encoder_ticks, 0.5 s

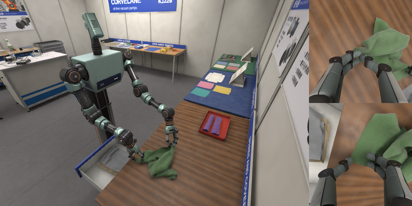R joints 7 -5 83 3 -76 -29, 516 -172 828, 24 13 -96, 84 46 27, 33, tips 0 -27 147, 12 22 146, -12 22 147. L joints 41 -15 43 3 -61 71, 685 21 910, 35 -29 -89, -45 -88 11, 0, tips 0 7 147, 12 -6 146, -12 -8 148. Torso joints 845. Base. Camera 978 -605 1716, -49 68 -55, 82 57 -2
2132,1989,2993,2077,1180,1720,33,0,-27,147,12,22,146,-12,22,147,2512,1876,2534,2080,1354,2855,0,0,7,147,12,-6,146,-12,-8,148,845,0,0,2048

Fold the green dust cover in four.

2221,1961,2904,2003,1097,1743,48,0,-34,145,12,32,146,-12,32,147,2510,1876,2537,2079,1353,2855,0,0,-23,129,12,14,136,-12,15,136,845,0,0,2048
